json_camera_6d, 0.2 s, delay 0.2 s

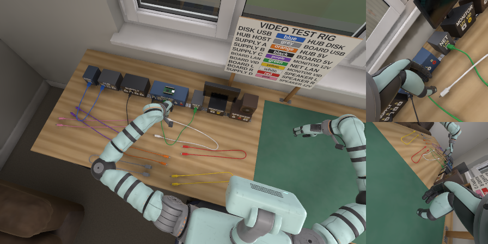R 555 61 983, 2 32 95, -97 -23 10, 24, tips 13 22 104, 20 58 105, 6 57 105. L -72 -47 1050, 2 38 93, -37 86 -34, 21, tips 13 -23 105, 20 -56 106, 5 -56 106. Base. Camera 1792, -1 -38 -93
{"right": {"position": [0.555, 0.061, 0.983], "rotation": [-0.248, 0.918, -0.309, -0.969, -0.227, 0.103], "gripper": 0.024, "thumb": [0.013, 0.022, 0.104], "index": [0.020, 0.058, 0.105], "middle": [0.006, 0.057, 0.105]}, "left": {"position": [-0.072, -0.047, 1.050], "rotation": [0.929, 0.335, -0.156, -0.369, 0.863, -0.345], "gripper": 0.021, "thumb": [0.013, -0.023, 0.105], "index": [0.020, -0.056, 0.106], "middle": [0.005, -0.056, 0.106]}, "base": [0.000, 0.000, 0.000]}

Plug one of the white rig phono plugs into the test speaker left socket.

{"right": {"position": [0.555, 0.061, 0.983], "rotation": [-0.248, 0.918, -0.309, -0.969, -0.227, 0.103], "gripper": 0.024, "thumb": [0.013, 0.021, 0.104], "index": [0.020, 0.058, 0.105], "middle": [0.005, 0.058, 0.105]}, "left": {"position": [-0.072, -0.042, 1.061], "rotation": [0.929, 0.335, -0.155, -0.369, 0.863, -0.345], "gripper": 0.021, "thumb": [0.012, -0.022, 0.104], "index": [0.020, -0.056, 0.106], "middle": [0.005, -0.057, 0.105]}, "base": [0.000, 0.000, 0.000]}
